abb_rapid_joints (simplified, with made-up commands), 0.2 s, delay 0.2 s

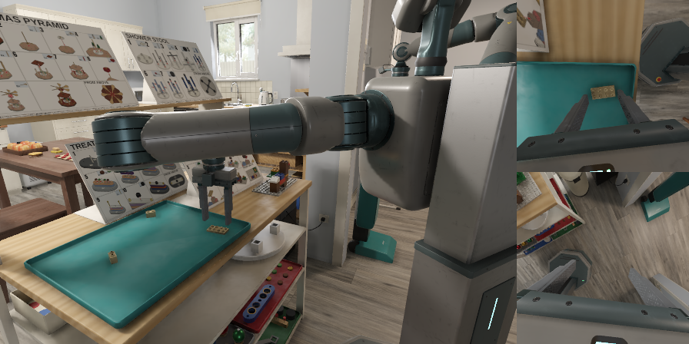R joints -15 130 21 118 126 -74 35, 460 -388 305, 0 0 -100, 0 -100 0, 128. L joints 82 87 -93 134 81 -82 1, 375 443 51, 1 0 -100, -73 -69 -1, 70. Torso joints 675. Base. Camera -431 671 458, 87 -40 -30, -42 -91 -1
T_ROB_R: MoveAbsJ [-15.1,130.4,20.9,117.7,125.8,-74.1,35.5], v10, fine, tool0;
T_ROB_R: g_MoveTo 128.0;
T_ROB_L: MoveAbsJ [82.0,87.3,-93.3,134.3,81.3,-81.9,1.0], v10, fine, tool0;
T_ROB_L: g_MoveTo 69.8;
Set_torso [675.0];
Set_base [0.0,0.0,0.0];

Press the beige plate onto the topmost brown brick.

T_ROB_L: MoveAbsJ [82.0,86.9,-93.3,134.3,81.3,-82.0,1.3], v10, fine, tool0;
Set_base [-0.1,0.1,0.0];
